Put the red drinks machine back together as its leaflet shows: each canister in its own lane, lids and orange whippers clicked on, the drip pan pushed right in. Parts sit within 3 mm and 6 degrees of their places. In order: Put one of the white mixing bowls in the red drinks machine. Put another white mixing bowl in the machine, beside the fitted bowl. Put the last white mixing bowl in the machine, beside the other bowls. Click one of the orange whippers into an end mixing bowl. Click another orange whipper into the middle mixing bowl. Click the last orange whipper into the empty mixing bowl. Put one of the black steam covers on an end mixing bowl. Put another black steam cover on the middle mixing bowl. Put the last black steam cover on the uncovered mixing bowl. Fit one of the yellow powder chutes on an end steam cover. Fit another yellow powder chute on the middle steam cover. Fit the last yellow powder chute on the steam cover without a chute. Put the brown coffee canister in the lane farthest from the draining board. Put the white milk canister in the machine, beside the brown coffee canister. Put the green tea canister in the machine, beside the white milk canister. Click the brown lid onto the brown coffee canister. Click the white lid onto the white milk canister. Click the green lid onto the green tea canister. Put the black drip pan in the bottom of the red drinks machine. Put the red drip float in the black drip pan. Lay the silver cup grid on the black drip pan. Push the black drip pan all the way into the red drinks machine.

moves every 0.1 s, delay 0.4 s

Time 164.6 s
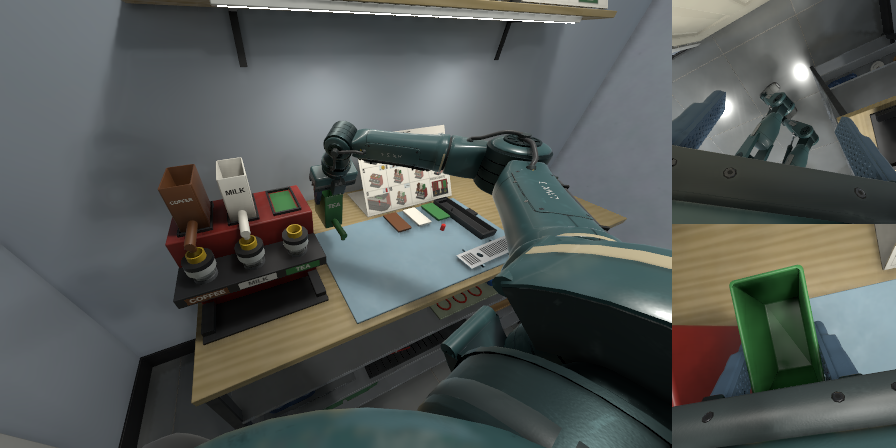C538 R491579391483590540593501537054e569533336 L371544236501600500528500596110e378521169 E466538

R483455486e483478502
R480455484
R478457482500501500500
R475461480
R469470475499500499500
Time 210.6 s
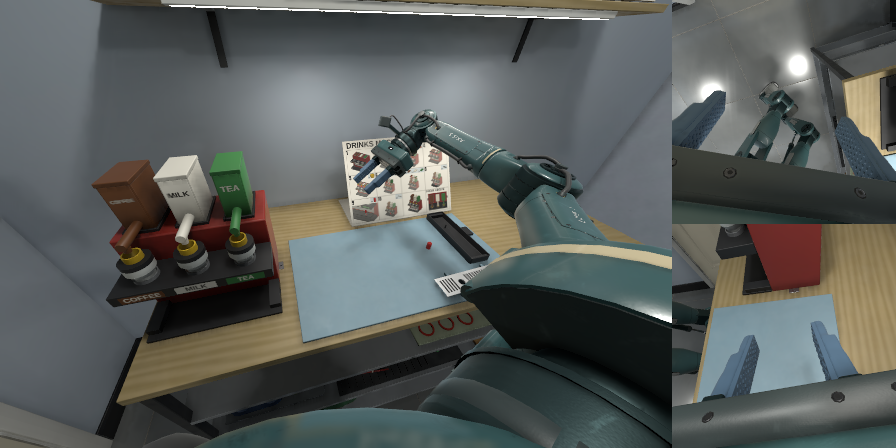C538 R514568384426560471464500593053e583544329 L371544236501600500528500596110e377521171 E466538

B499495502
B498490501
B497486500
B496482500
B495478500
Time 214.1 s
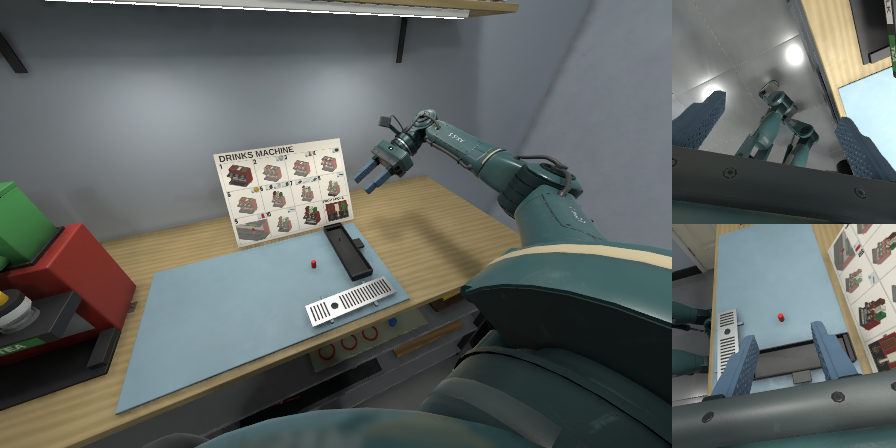C538 R514568384426560471464500593053e581544330 L371544236501600500528500596110e378521169 E466538

R500524500e500521500 L500524500e500522499
R500525500e500521500 L500525500e500523499
R500524500e500522500 L500524500e500522500
R500521500e500521500 L500521500e500521500
R500519500e500520500 L500519500e500520500
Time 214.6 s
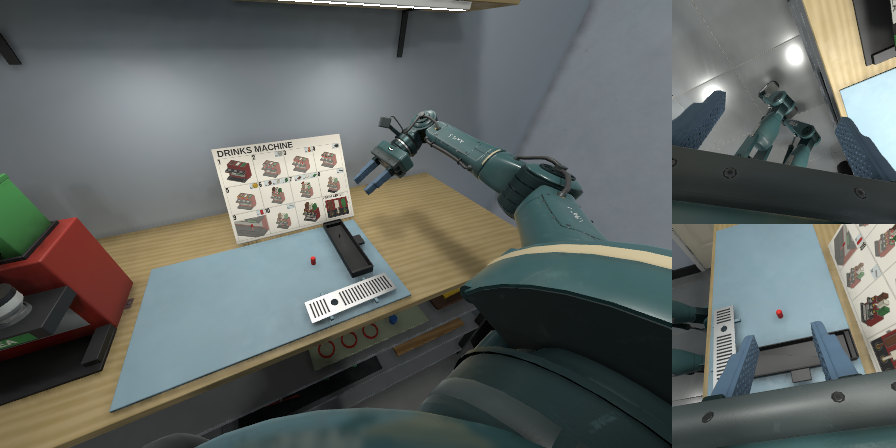C538 R514569384426560471464500593053e581545330 L371545236501600500528500596110e378523168 E466538

R500519500e500520500 L500519500e500520500
R500521500e500521500 L500521500e500521500
R500522500e500521500 L500521500e500521500
R500520500e500521500 L500520500e500520500
R500520500e500521500 L500520500e500520500
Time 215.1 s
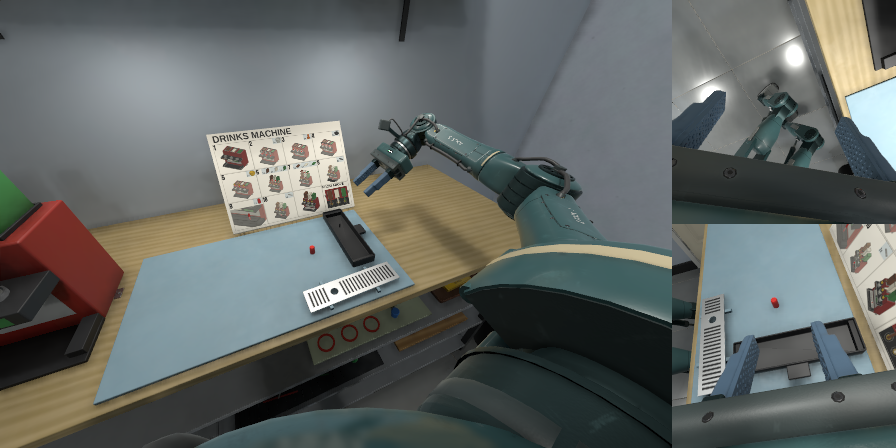C538 R514570384426560471464500593053e581546330 L371546236501600500528500596110e378523168 E466538

R500520500e500520500 L500520500e500520500
R500520500e500520500 L500520500e500520500
R500519500e500520500 L500520500e500520500
R500519500e500520500 L500518500e500520501
R500515500e500519500 L500515500e500518502
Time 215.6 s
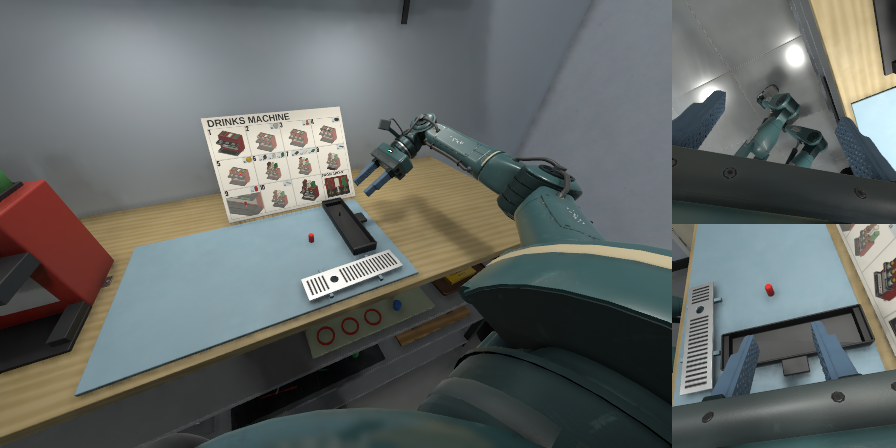C538 R514570384426560471464500593053e581546330 L371546236501600500528500596110e378523168 E466538

R500509500e500513500 L500509500e500512501
hold
hold
hold
hold
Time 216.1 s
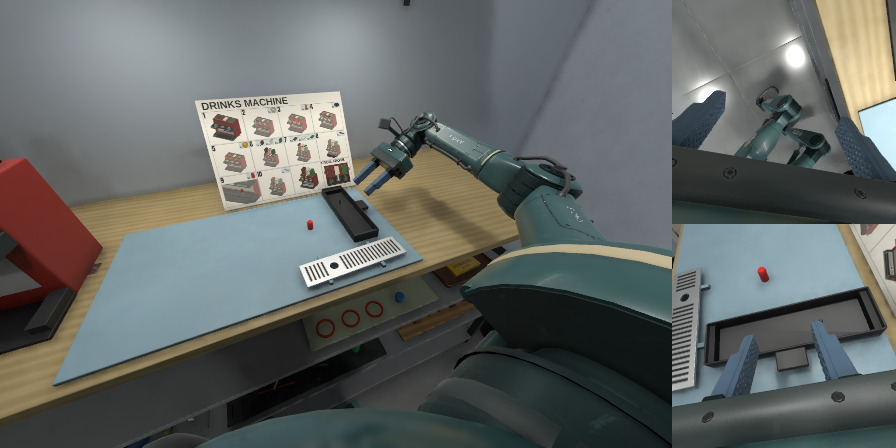C538 R514568384426560471464501593053e581544330 L371545236501600500528500596110e378522169 E466538

hold
R502511500500500501500
R503522500
R503525500500500501500
R501521500
R500519500
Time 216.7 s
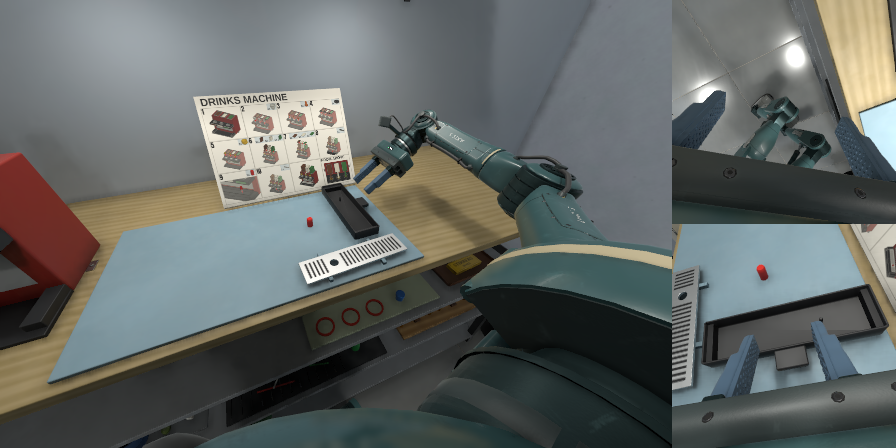C538 R514569384426560471464500593053e581545330 L371545236501600500528500596110e378521169 E466538

R500518499
R500511499
R500504500
hold
R500500500500499500460
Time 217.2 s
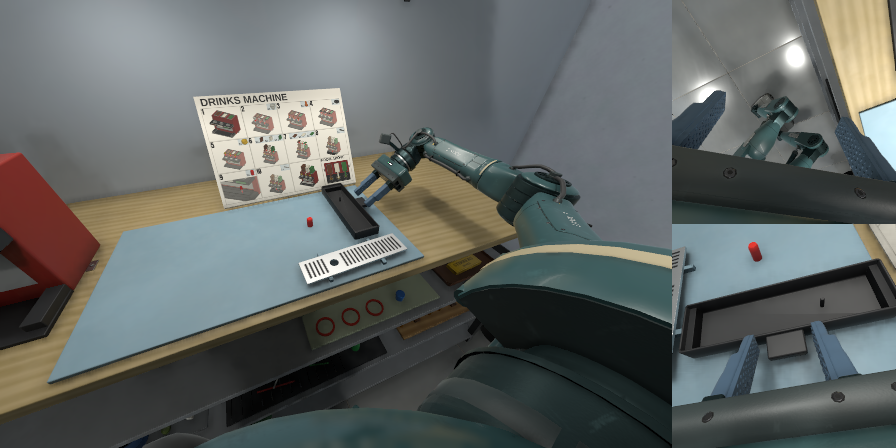C538 R515580384425559471464500593053e581548329 L371545236501600500528500596110e378521169 E466538

R500500500500500500460
R500500500500500500460
R500500500500500500460
R500500500500500500490
R500500500500500500490
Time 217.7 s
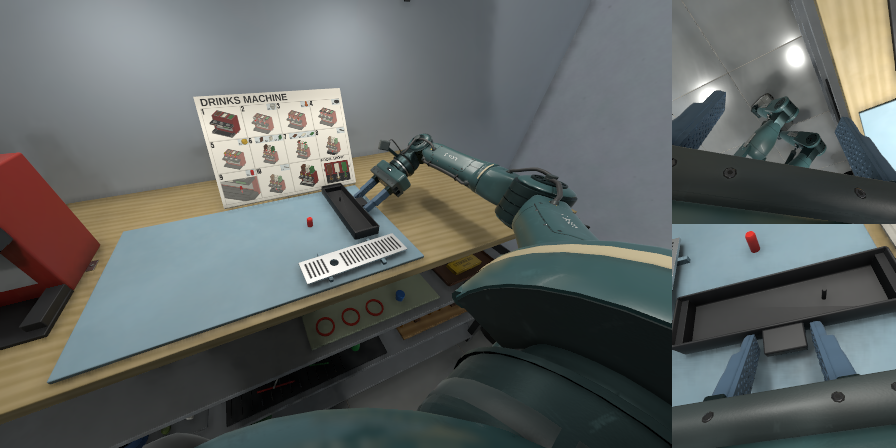C538 R515582384425559471463500593042e581549330 L371545236501600500528500596110e378521169 E466538

R500498500500500500490
R500488500
R500476501
R500470501
R500472500
R500483500
hold
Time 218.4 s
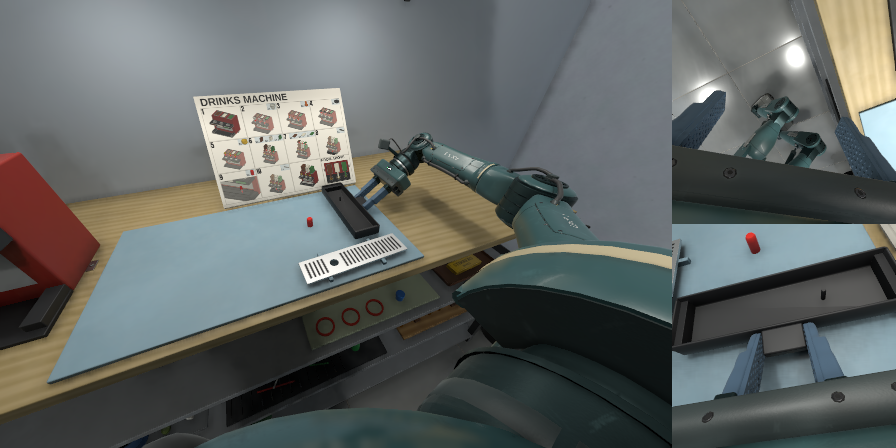C538 R515579384425559471463500593039e581547330 L371545236501600500528500596110e378521168 E466538

R499499500
hold
hold
B500502500
B500504500
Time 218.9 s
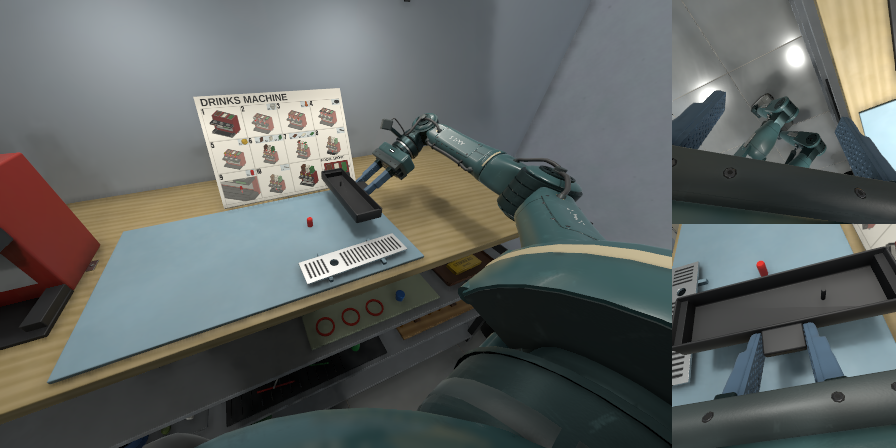C538 R515570384425559471463500593039e581545330 L371545236501600500528500596110e378521169 E466538

B499507500
B499509500
B498512500
B498515500
B498518500
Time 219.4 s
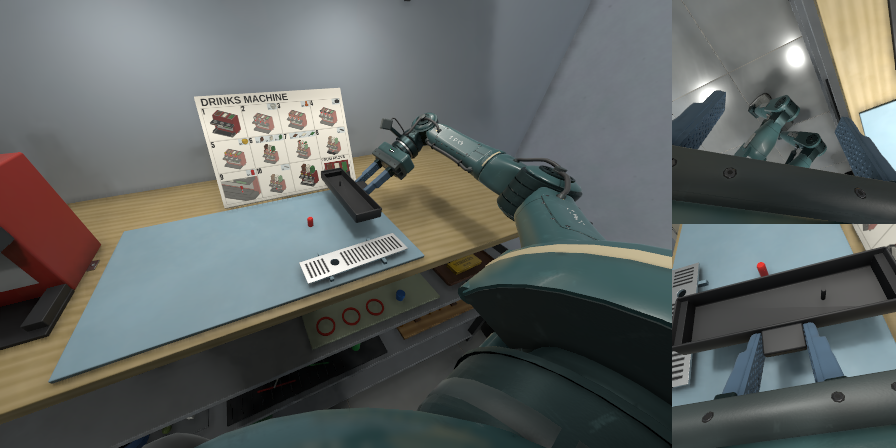C538 R515570384425559471463500593039e581545330 L371545236501600500528500596110e377521168 E466538

B498520500
R500500500 B497523500
B497525500
B496527500
B496529500
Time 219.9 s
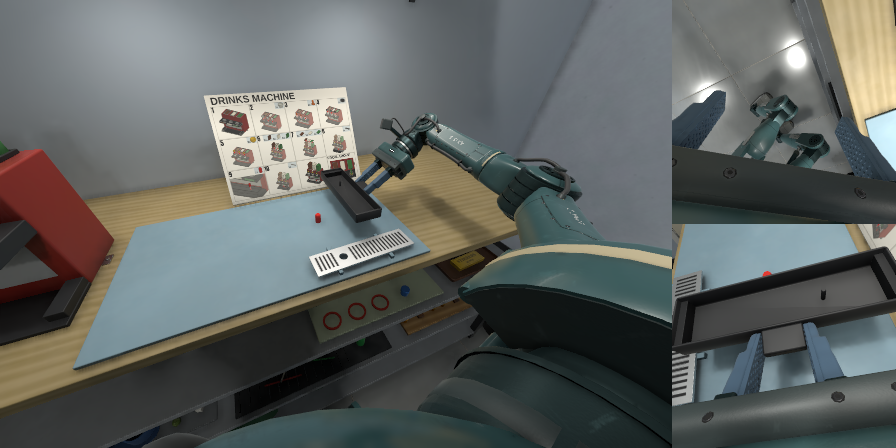C538 R515570384425559471463500593039e580545329 L371545236501600500528500596110e377522168 E466538

B496531500
B496533500
B496534500
B496536500
B496537500
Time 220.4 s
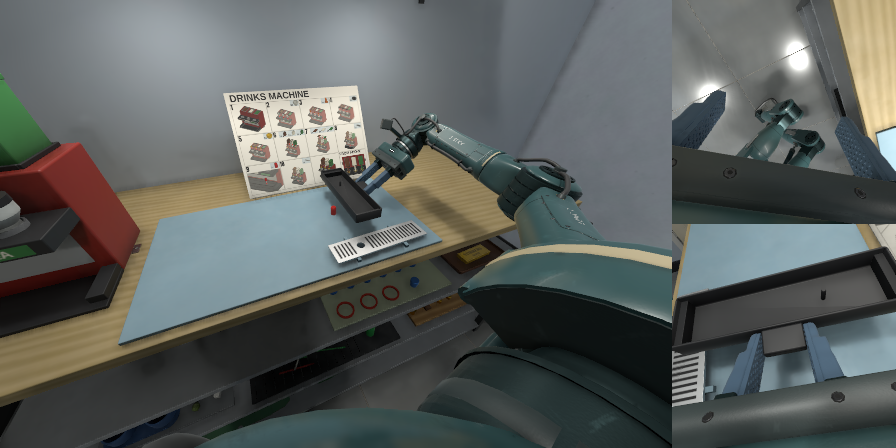C538 R515570384425559471463500593039e579545329 L371544236501600500528500596110e376521167 E466538

B495538500
B495539500
B495540500
B495541500
B495541500
